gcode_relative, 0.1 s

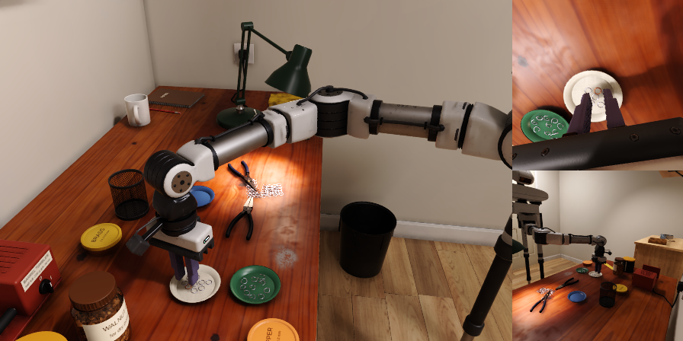R 829 151 37, -3 0 -100, 95 -30 -3, 20. Camera 610 672 596, 14 -85 -51, -99 -16 0

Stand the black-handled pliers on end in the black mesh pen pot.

G91 G1 X-4.9 Y-12.7 Z12.9 A0.0 B-0.2 C1.2 S49.6
